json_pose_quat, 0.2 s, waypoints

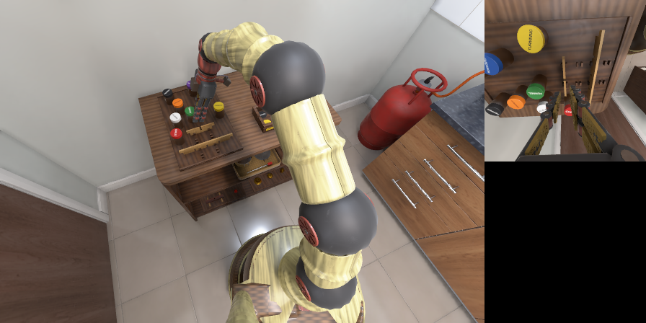R 609 361 879, -14 33 -94, -93 -37 1, 20. Camera 42 194 1535, 47 -1 -88, -2 -100 0
{"arm": {"position": [0.609, 0.361, 0.879], "rotation": [0.098, -0.813, 0.554, 0.150], "gripper": 0.020}}

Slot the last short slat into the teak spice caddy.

{"arm": {"position": [0.609, 0.363, 0.871], "rotation": [0.100, -0.811, 0.556, 0.151], "gripper": 0.019}}
